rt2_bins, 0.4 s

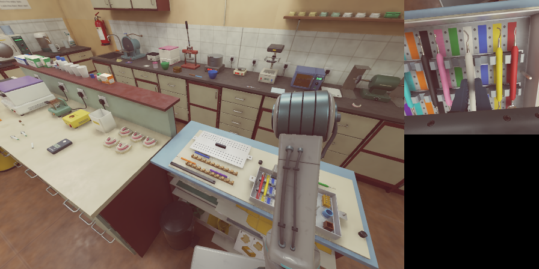R 470 -120 56, 0 0 -100, 31 95 0, 10. Base. Camera 7 165 724, 75 14 -64, 18 -98 0

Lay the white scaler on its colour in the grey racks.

0 128 128 124 128 128 128 255 128 128 128
